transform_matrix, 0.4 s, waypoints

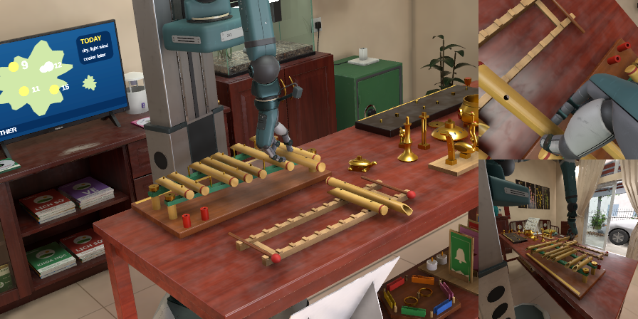R 436 -178 925, 15 58 -80, -19 -78 -60, 8, tips 15 30 124, 15 62 125, 7 45 63. Base. Camera 1426 -1499 1551, -61 70 -36, 77 63 -10
matrix: 0.971 -0.190 0.146 0.436 -0.239 -0.776 0.583 -0.178 0.003 -0.601 -0.799 0.925; gripper: 0.008; thumb: 0.015 0.030 0.124; index: 0.015 0.062 0.125; middle: 0.007 0.045 0.063
base: 0.000 0.000 0.000

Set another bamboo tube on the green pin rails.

matrix: 0.966 -0.204 0.158 0.333 -0.258 -0.770 0.583 -0.160 0.003 -0.604 -0.797 0.925; gripper: 0.000; thumb: 0.017 0.047 0.119; index: 0.018 0.046 0.119
